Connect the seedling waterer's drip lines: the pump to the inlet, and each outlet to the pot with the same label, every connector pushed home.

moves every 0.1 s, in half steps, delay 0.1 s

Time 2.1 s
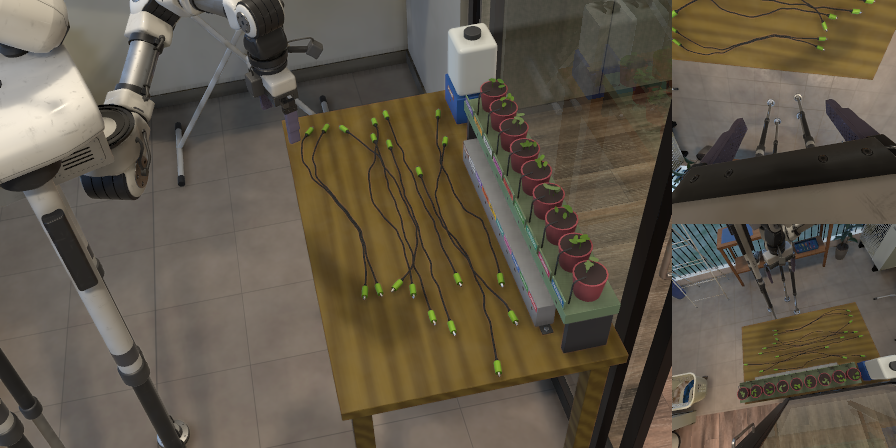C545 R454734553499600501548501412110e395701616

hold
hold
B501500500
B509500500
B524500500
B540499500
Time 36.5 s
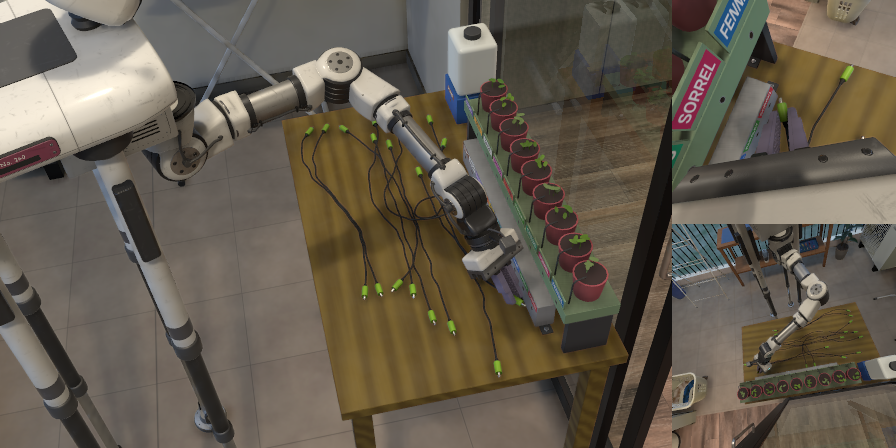C545 R562811505541582460430500429012e482739593

R477414556500462500500
R465438581500462500500
R458470597500462500500e446450560
R457496605500462500500e445464558
R453514607500462500500e445480555
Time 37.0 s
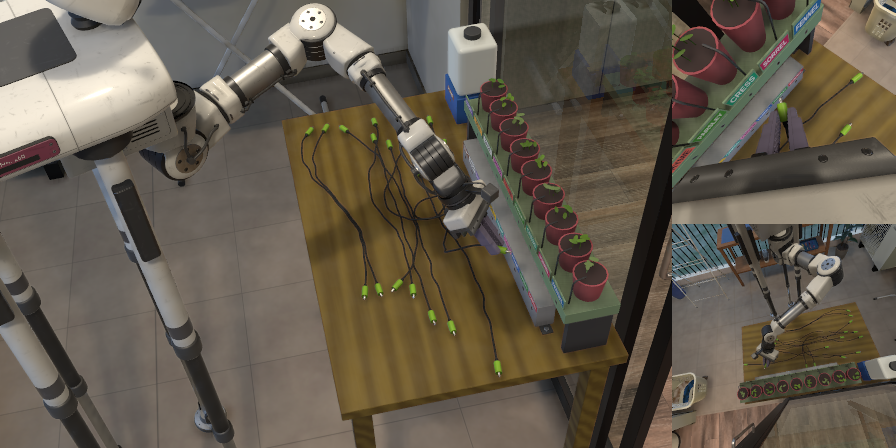C545 R554794524553582476458501409012e472719604

R453520607500462500500e444492556
R462528606500462500500e451504549
R471540605500462500500e458518545
R486558598498462501500e473538535
R501572588501462502500e489550524
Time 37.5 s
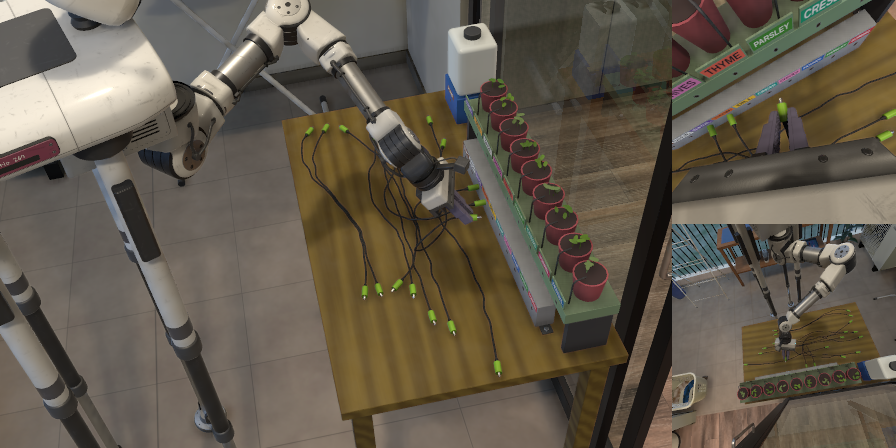C545 R544802552558582495491500400012e458718618

R516578568501464502500e508560509
R524576551500470500500e518560498
R522560533500482500500e517546493
R515538519502492499500e509526496
R507516507
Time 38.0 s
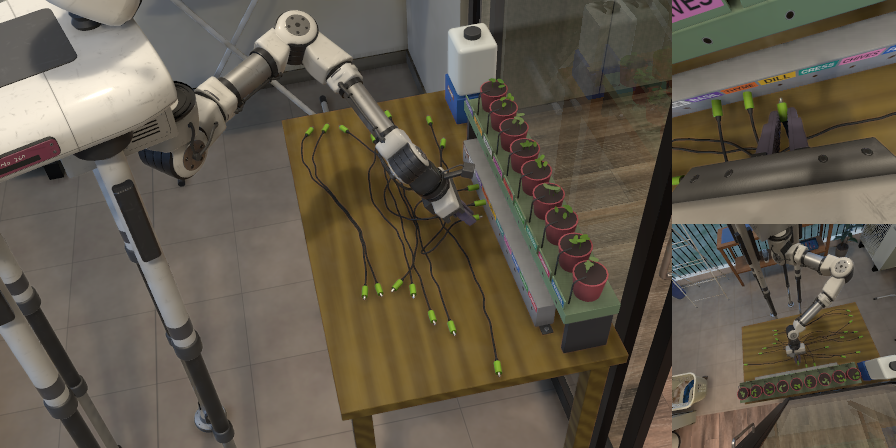C545 R548820567557582509516500401012e459732620

hold
R500500500
hold
hold
hold
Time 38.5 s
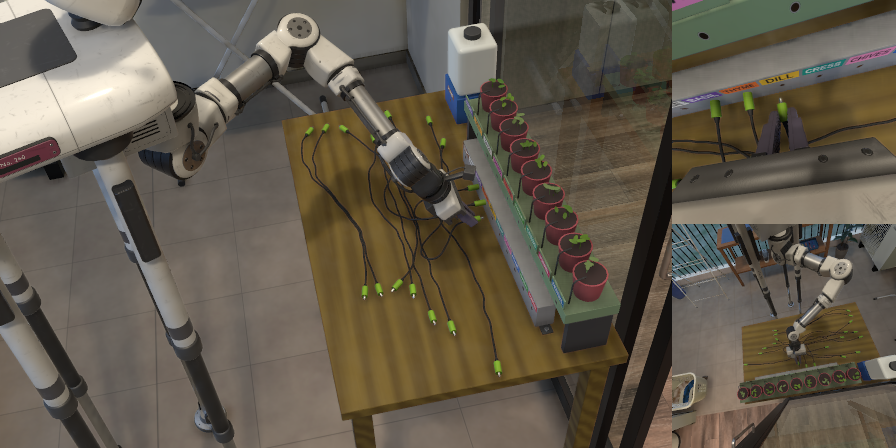C545 R548822568557582510517501401012e460733620

R512500497498500501500
R524498493
R523500495
R515500497
R511500502
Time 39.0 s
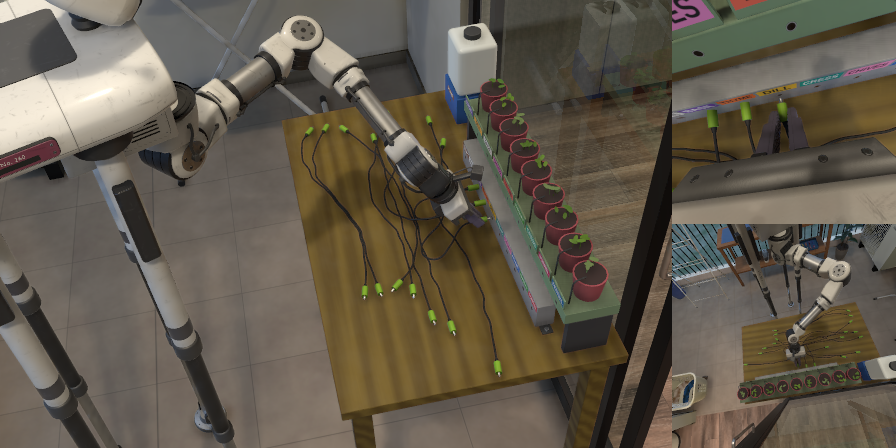C545 R552822567556582510517500401012e462734618

R512500504
R514500503
R517500503
R520500506501500497500
R522500507501498494500
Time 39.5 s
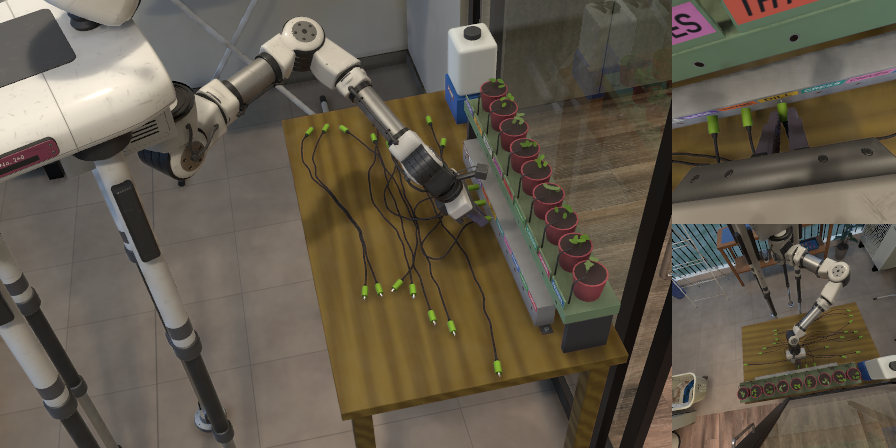C545 R554821567556582509517500401012e463734618

hold
hold
R509500503501500497500
R504500502500500500500
R501500502
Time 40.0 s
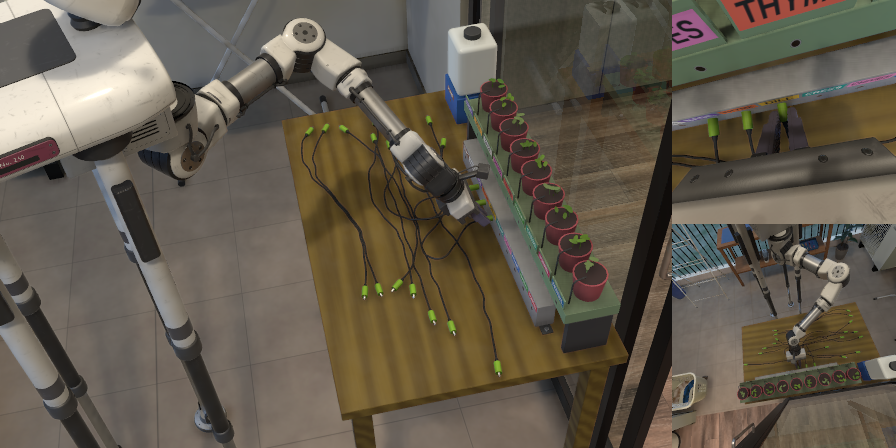C545 R555821567556582510517500402012e463735617

R497500499
Re500496500
hold
hold
hold
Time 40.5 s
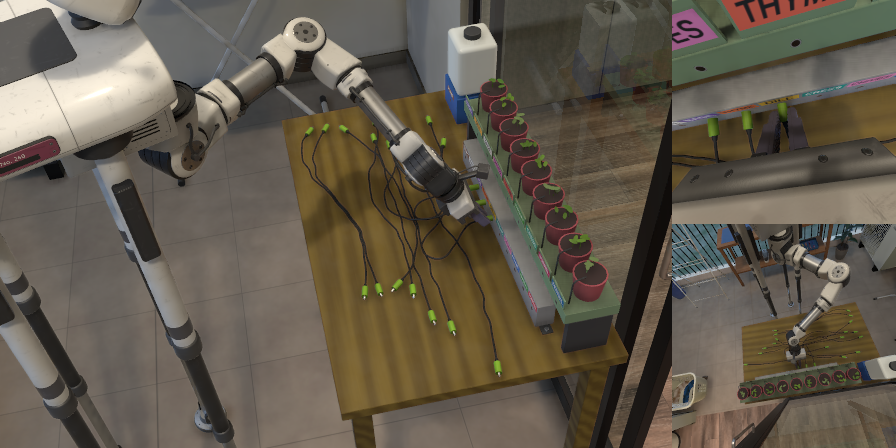C545 R555821567557582510517500402012e463735617

R497500499500502500516
hold
R497500499501500502500
hold
hold
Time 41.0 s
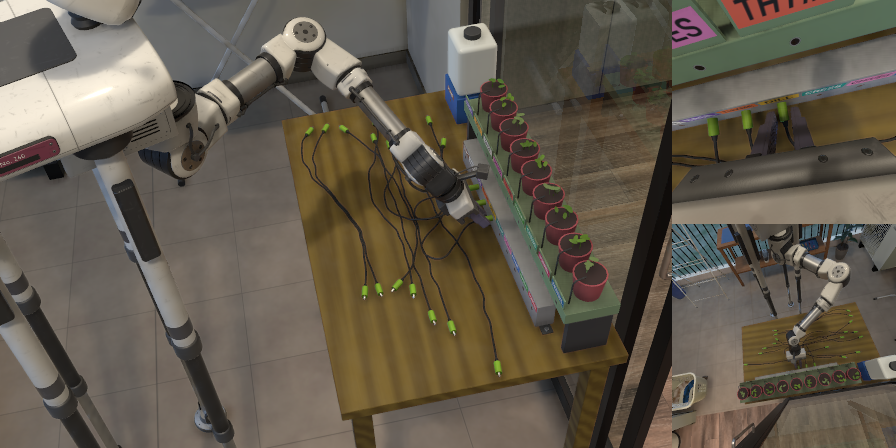C545 R555821567556582510517500401027e463735618

hold
R497498499
R491488497
R482476495500504500500
R473466489499516498500e477466515
R468460480499528498500
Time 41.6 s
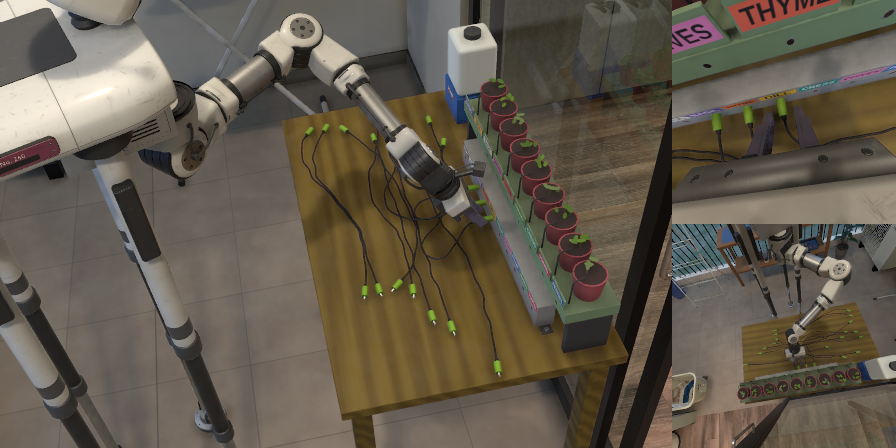C545 R552818566556582508515500401028e462733618

R465460473500534500500
R466464463500538500500
R469470453500538500500
R472476447498538501500e492464496
R476484442498538501500
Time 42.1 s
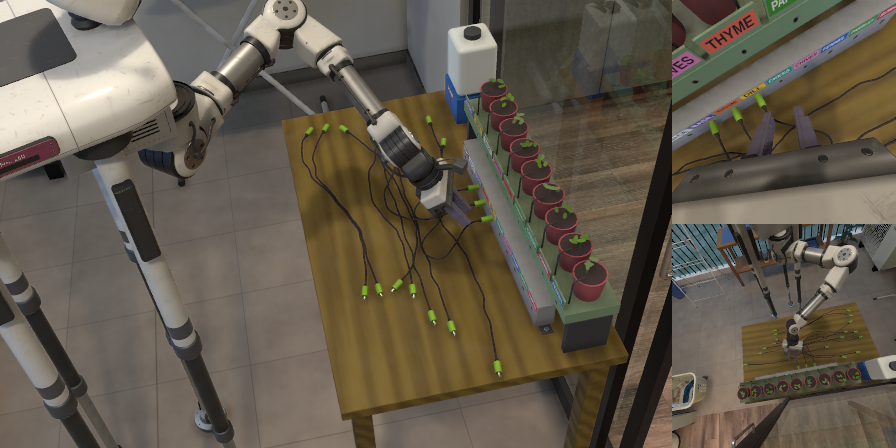C545 R544809557557582490482500402028e455723622

R479490439500540500500
R483494437500540500500
R483498437500538500500
R484500436500538500500
R487502437500538500500e519514490
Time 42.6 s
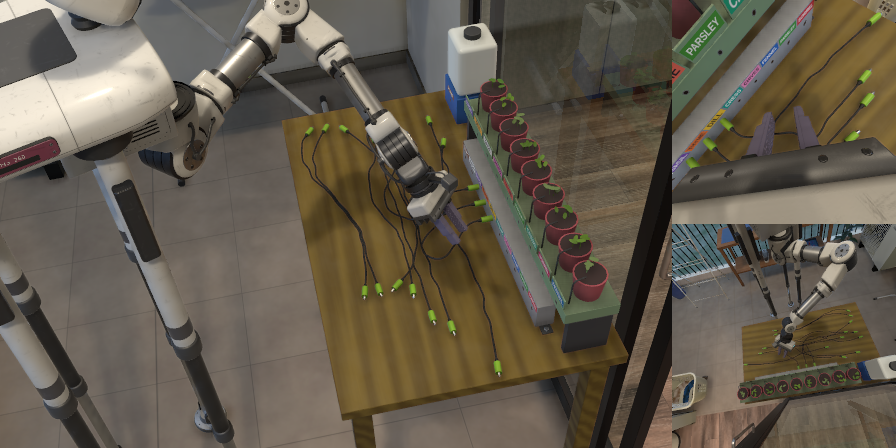C545 R538807541550582471449500414028e457717619

R487502437500538500500e519522492
R485504438498538501500
R487506437498540501500
R487510437500540500500
R485514438500540500500
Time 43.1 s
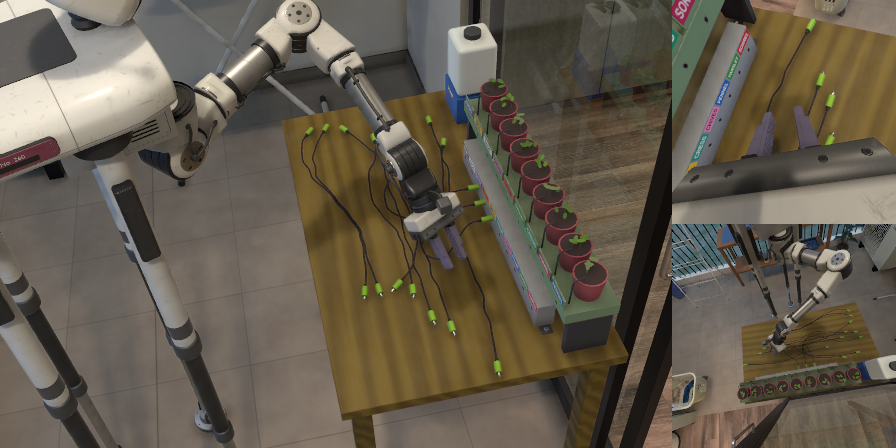C545 R535808524536582455422499437028e463721615

R484520439500538500500
R488524441500538500500
R488530446500538500500
R489534454500536500500e527558475
R492534462499532498500e522552478
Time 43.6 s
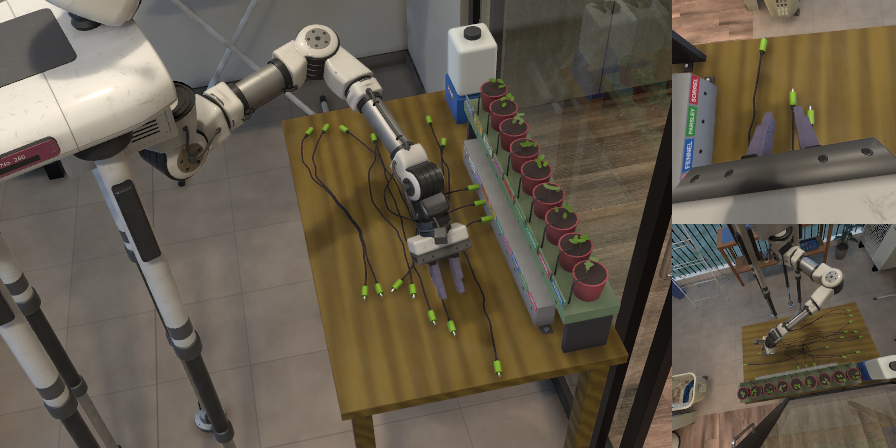C545 R532814508518582446405499467028e471735609

R494528473499524498500e517536479
R496520483500516500500e510526486
R498508494
hold
hold
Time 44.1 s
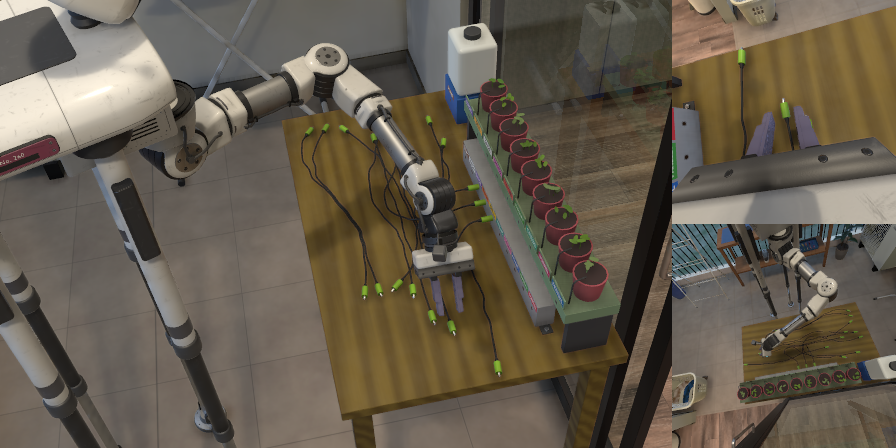C545 R531819503510582443401500483028e474743605

R500500500
R500502500
R501506497
R501512494
R502522492
R503528491500498500500
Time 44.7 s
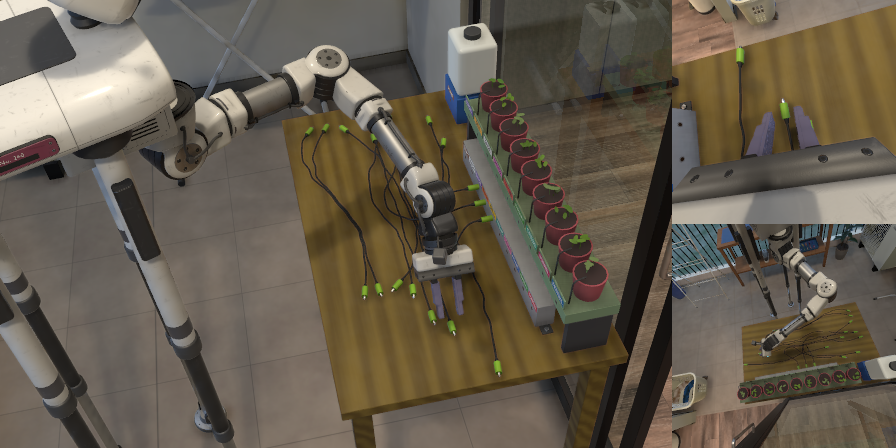C545 R531821502510582443402500483028e475744605

R502524492
R501518497
R500514500
R500512500
hold
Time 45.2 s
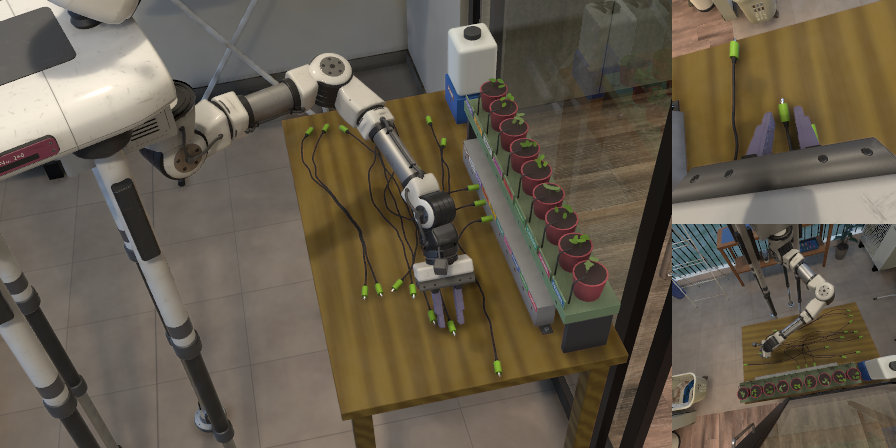C545 R531827501510582443402500482028e476748603

R500502500
R500500500500500500472
hold
hold
hold
hold
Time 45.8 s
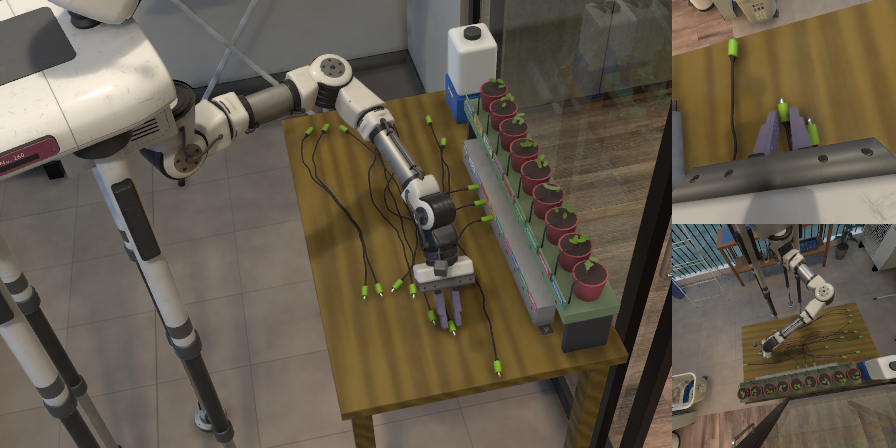C545 R531827501510582443402500482013e476748603

hold
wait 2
R500486500500498500500
R500470500502492499500
R501450502502482499500
R501438502500470500500
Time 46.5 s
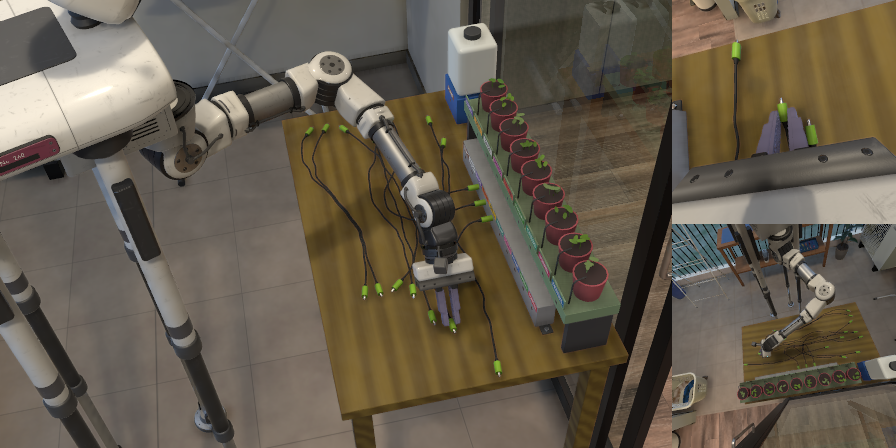C545 R531824501512582444402500479012e476746603

R501428502500464500500e492412503
R501426504500462500500e491404494
R503426512500462500500e483412499
R507428524500462500500e476420504
R509440539498462501500e469444518
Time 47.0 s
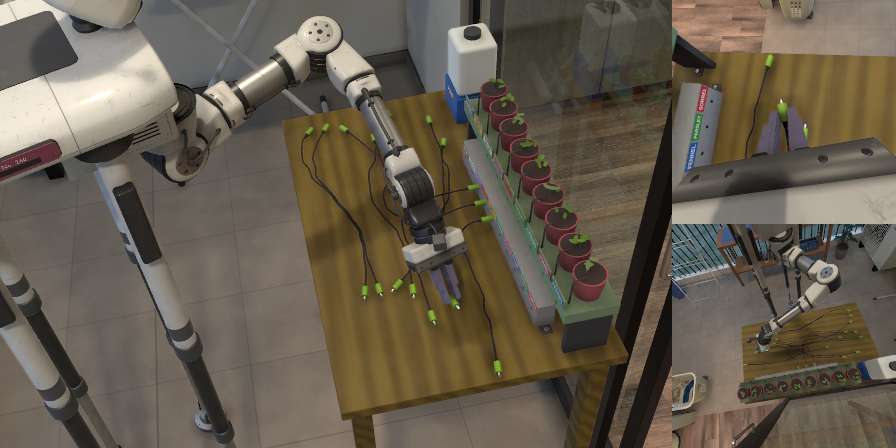C545 R532806502529582451413501450012e473724604

R514452553498460501500e466478532
R517470566500460500500e467494536
R517488573500460500500e469494533
R515500574500462500500e472492526
R517510573500462500500e477498523
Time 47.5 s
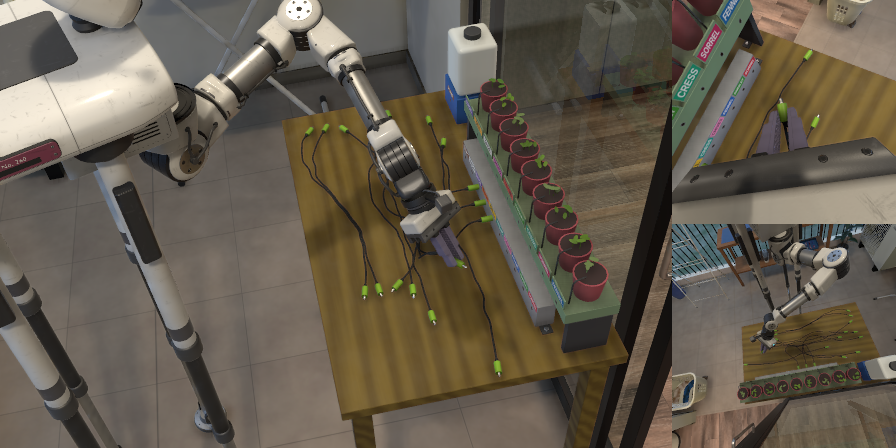C545 R535795517544582463436500423012e465716611

R518518574500462500500
R520522573500460500500
R521526568500460500500
R523532564502462499500e500522507
R525540560503462501500e507526503
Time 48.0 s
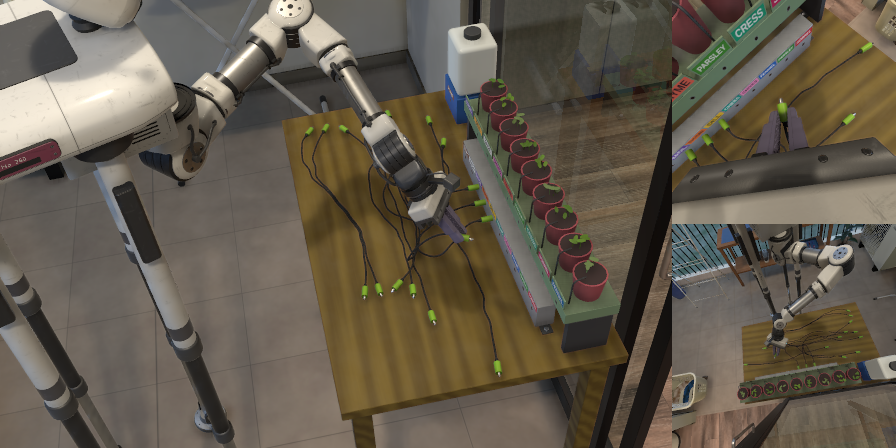C545 R539800536554582481467499406012e460719617

R526546555501460502500e511536502
R527552549500460500500e518544495
R529556543500462500500e522548490
R526554533500466500500e524548486
R524550525502470499500e523542485
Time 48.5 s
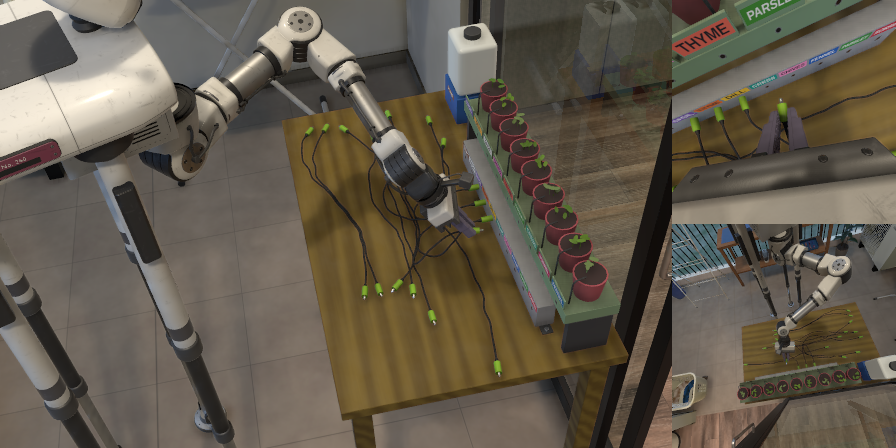C545 R546812551557582501502500400012e463729616

R519542518502480499500
R513532513
R507516507
hold
hold
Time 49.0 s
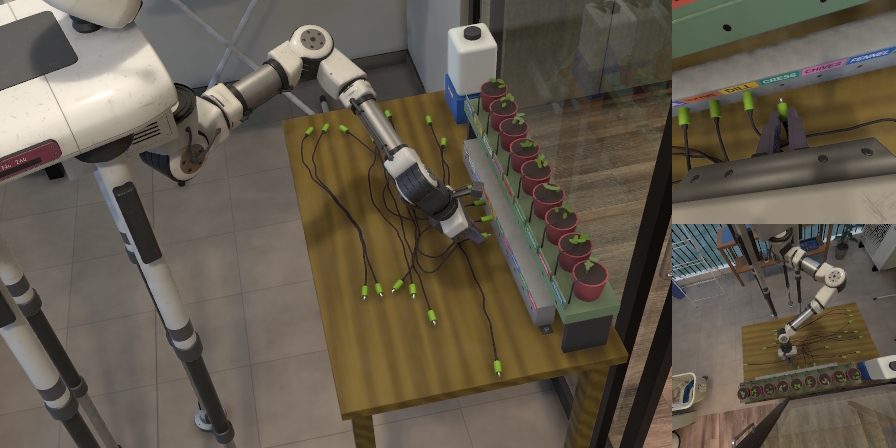C545 R551822555557582510517500401012e467737614

hold
hold
hold
hold
hold
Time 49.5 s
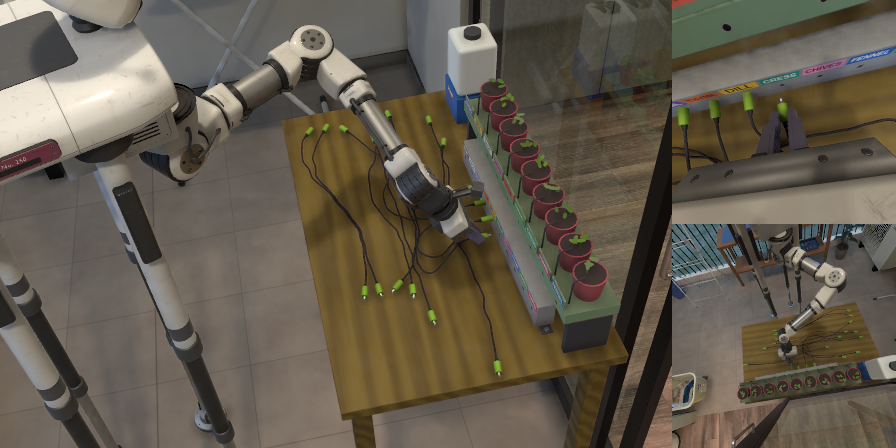C545 R551822555557582510517500401012e467737614

hold
hold
hold
hold
hold
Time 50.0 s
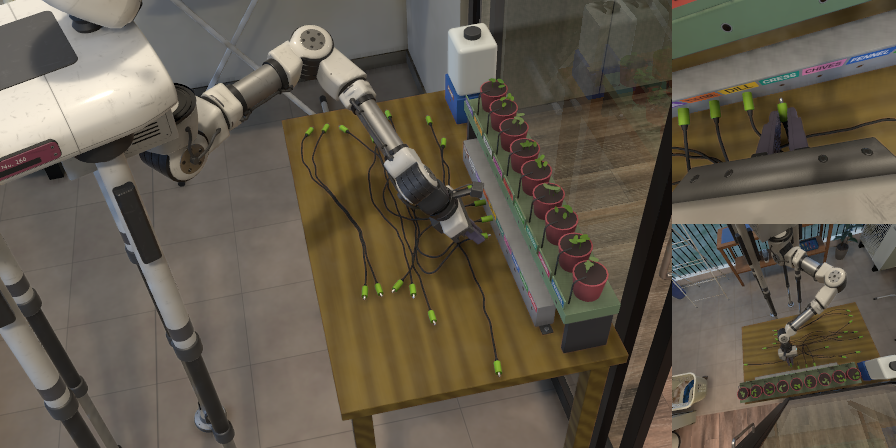C545 R551822555557582510517500401012e467737614

hold
hold
hold
hold
hold
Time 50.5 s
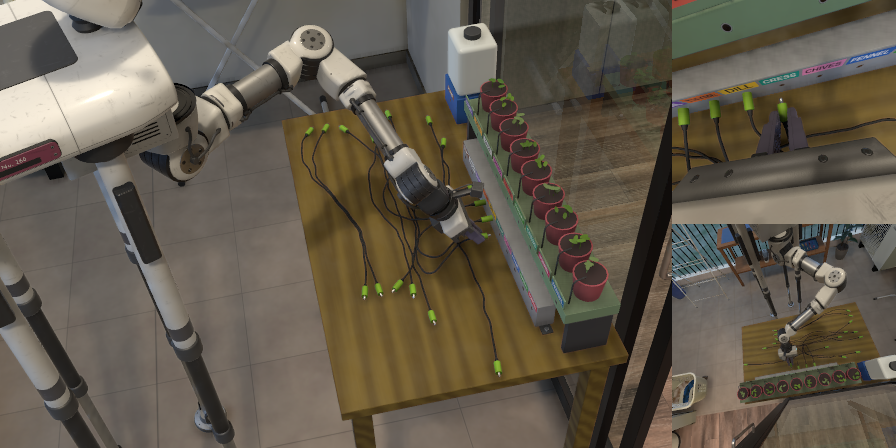C545 R551822555557582510517500401012e467737614

R512498497
R523496492
R523496495
R516498499
R512500504
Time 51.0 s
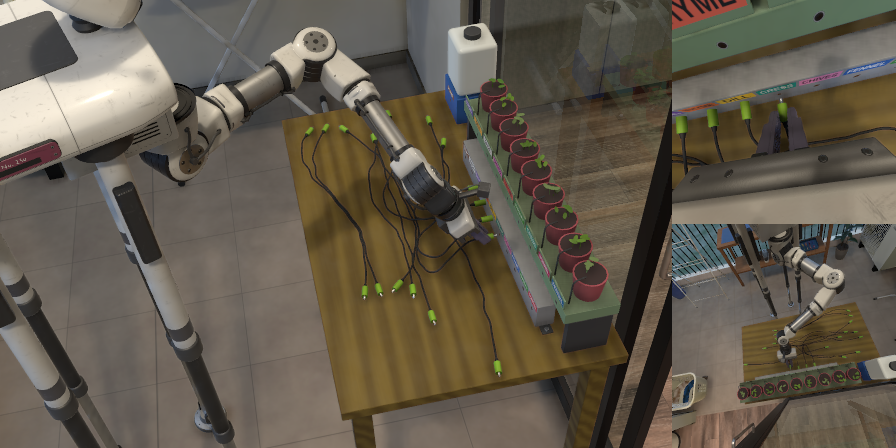C545 R554821554557582510517500401012e469738612

R511500502
R514500503500498500500e506498494
R517498503e506498494
R520498506499500496500e504496495
R522498507e504500495
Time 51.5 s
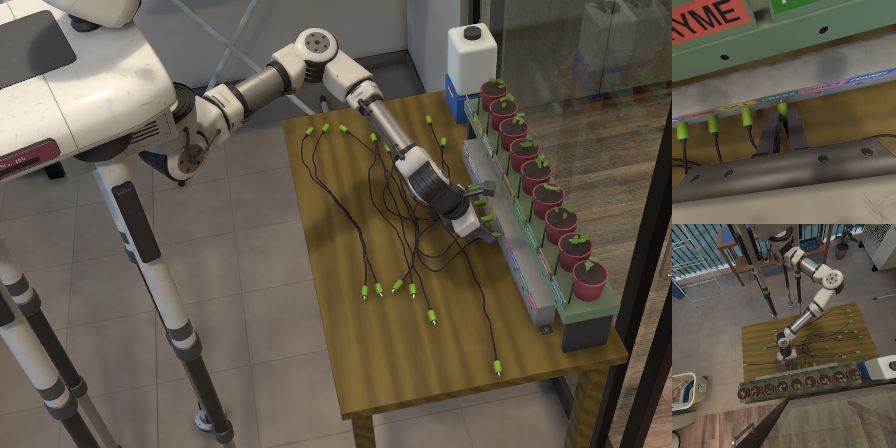C545 R556821555555583510518500402012e470738611

R522498507501500494500e502506499
R515498505e502506499
R509500503e500500500
R504500502501500497500
R500500500
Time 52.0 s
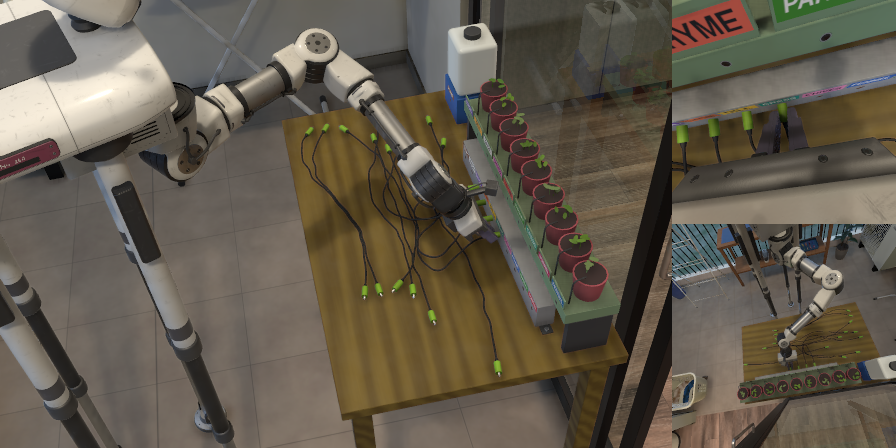C545 R558821555556582510517500402012e470737611

R497500499500500500500
hold
R497500499
hold
hold
R497500499500500500517
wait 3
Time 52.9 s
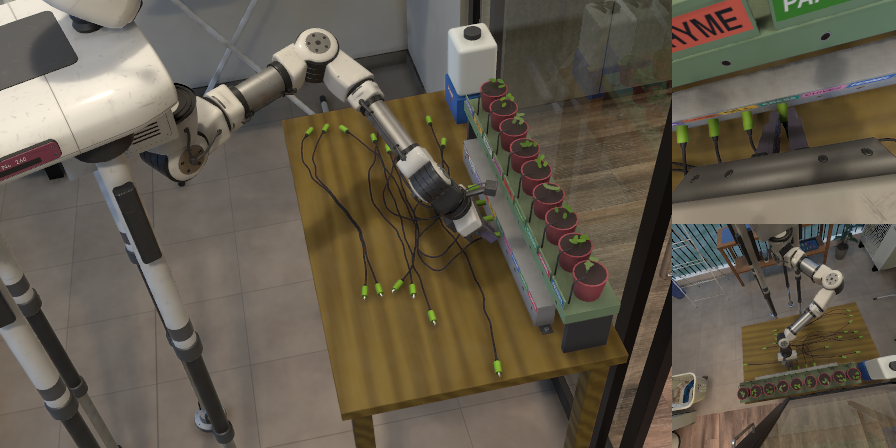C545 R558821555557582510517500402012e470737611

hold
hold
R494494499
R485480495500502500500
R476468489500510500500
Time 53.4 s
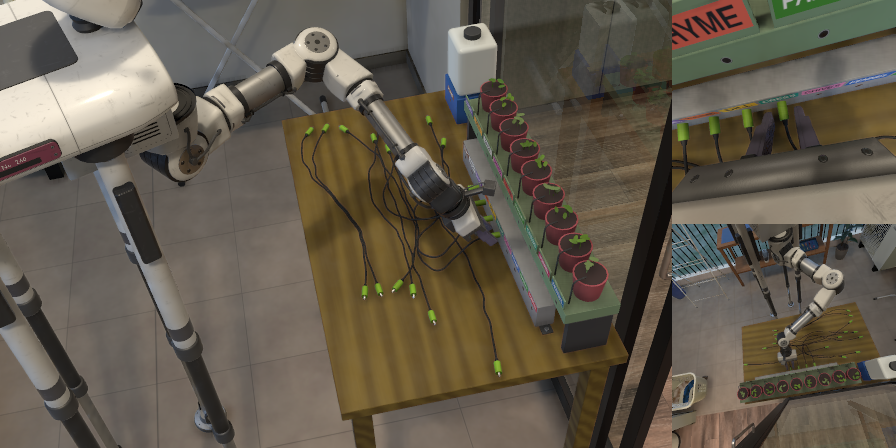C545 R556820554557582510517500401029e469737611

R472460483500522500500
R471458474500532500500
R474458460500538500500e480458513
R478466448500540500500e491462501
R483474442500538500500e500472493
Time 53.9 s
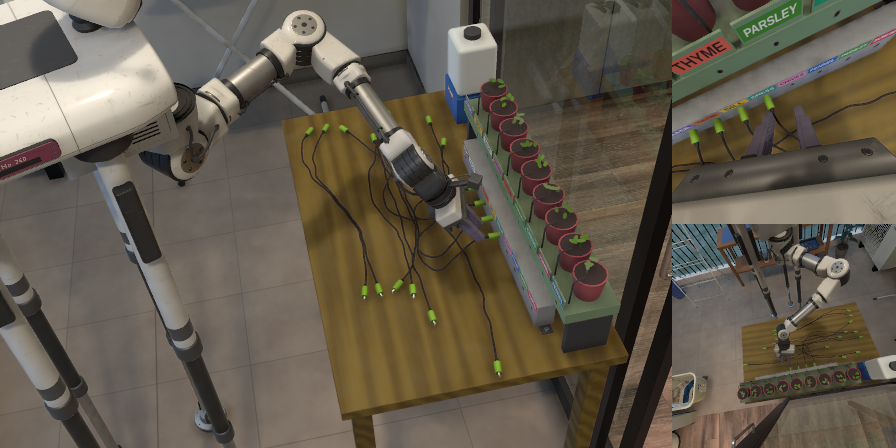C545 R549810547558582496492500400029e464729615

R490484437500538500500e507482488
R495490434498540501500
R499494433498540501500
R502498434500538500500
R503500431500538500500
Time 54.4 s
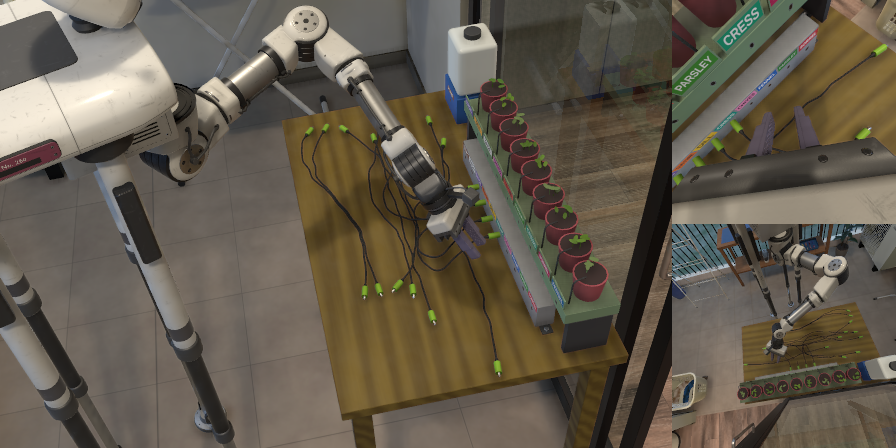C545 R548806530552582475458500409029e466725612

R504502433500540500500e527498468
R504502433500540500500
R502502434500540500500
R502502434500540500500
R504502433500538500500
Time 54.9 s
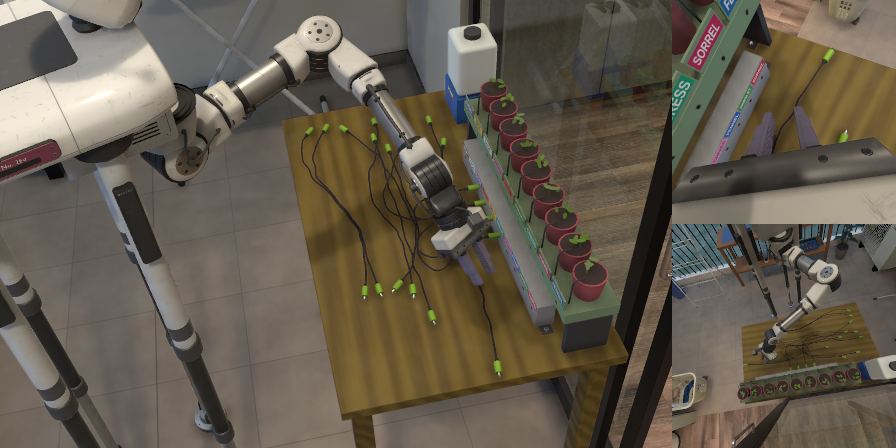C545 R549807512540582459428500430029e474726604

R504504433500538500500
R504508433500540500500
R502512434500540500500e529552460
R503516436500540500500e529552452
R504522437499540498500e526554449
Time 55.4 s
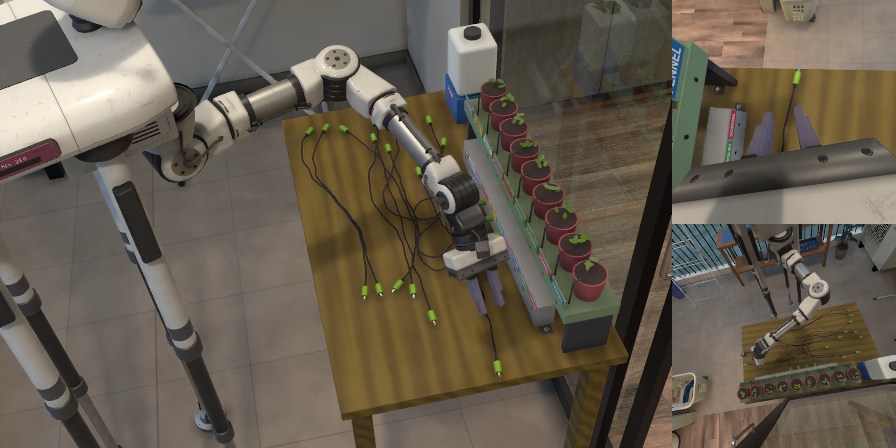C545 R550809494523582448408500460029e481738595

R504528440499540498500e525556443
R503532446500536500500e523550440
R502536453500534500500e518544440
R501534466500528500500
R503524479499520498500
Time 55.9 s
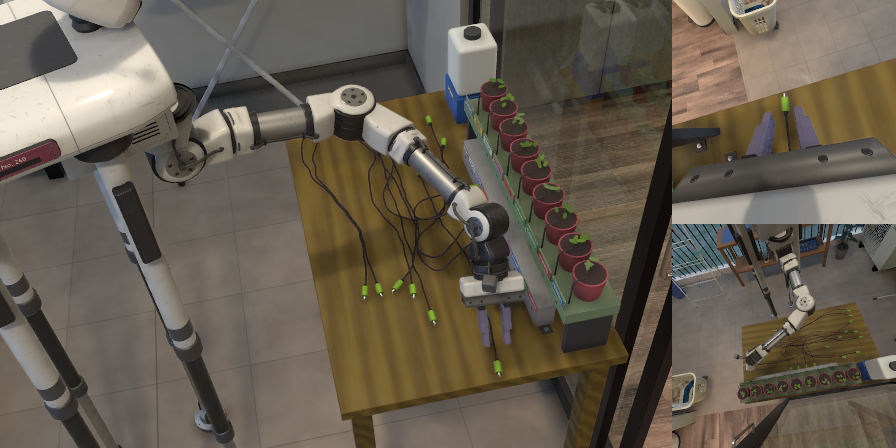C545 R551817480504582443400499492029e487752579

R501516487499510498500
R499506496500504500500
R500500500
hold
hold
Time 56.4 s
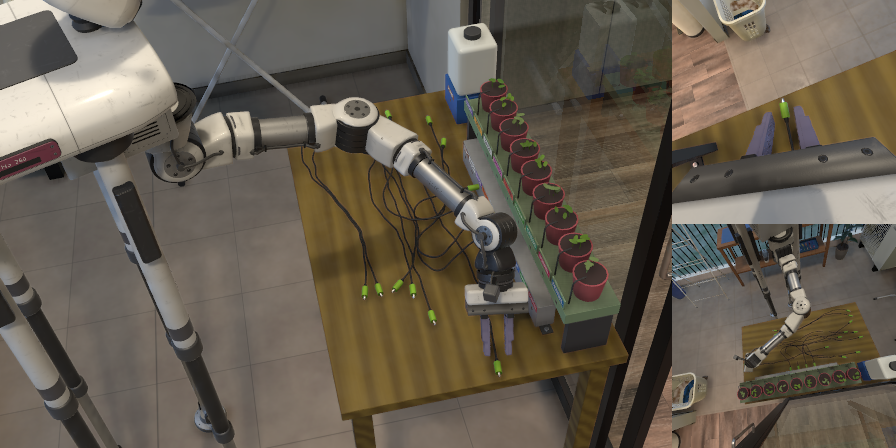C545 R551819477500582442400500500029e488756574

R501506497
R501514494
R501522490502500499500
R501528487502498499500
R500526488
R499520496
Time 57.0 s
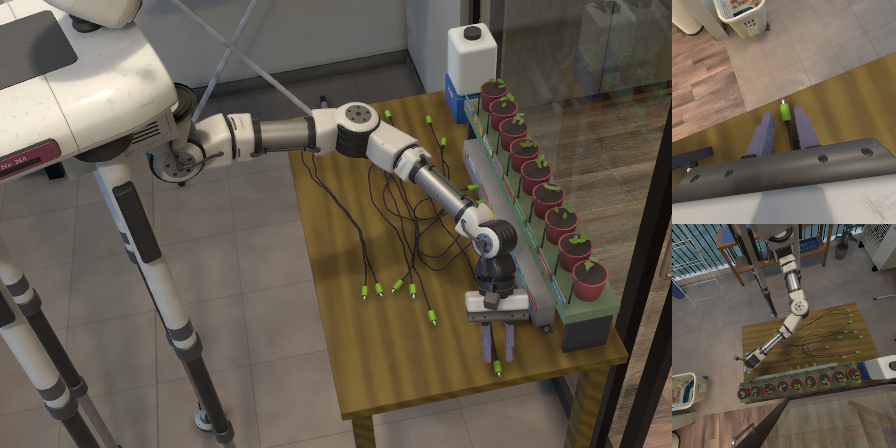C545 R551824476501582443400500499029e488758572

R502512499
R500510500
R500506500
hold
R500502500500500500471
